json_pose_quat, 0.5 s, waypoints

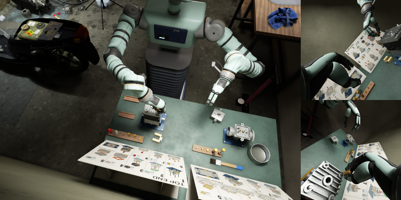R 597 38 223, 0 1 -100, 17 99 0, 6, tips 12 29 104, 20 48 105, 5 48 105. L 508 259 242, 41 -13 -90, -86 26 -43, 37, tips 12 -14 105, 17 -64 105, 4 -64 106. Base. Camera 933 93 969, -45 -12 -89, -24 97 -1
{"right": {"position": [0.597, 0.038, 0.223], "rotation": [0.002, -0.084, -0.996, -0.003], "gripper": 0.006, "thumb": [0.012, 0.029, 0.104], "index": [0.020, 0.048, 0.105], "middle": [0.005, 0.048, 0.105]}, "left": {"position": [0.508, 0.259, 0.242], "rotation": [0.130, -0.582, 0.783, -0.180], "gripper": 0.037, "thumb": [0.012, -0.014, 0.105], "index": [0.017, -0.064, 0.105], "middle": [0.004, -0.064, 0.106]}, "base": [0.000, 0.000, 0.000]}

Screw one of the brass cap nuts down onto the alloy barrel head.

{"right": {"position": [0.597, 0.038, 0.215], "rotation": [0.008, -0.084, -0.996, -0.023], "gripper": 0.000, "thumb": [0.013, 0.036, 0.102], "index": [0.019, 0.044, 0.104], "middle": [0.005, 0.046, 0.104]}, "left": {"position": [0.508, 0.260, 0.242], "middle": [0.004, -0.064, 0.105]}}
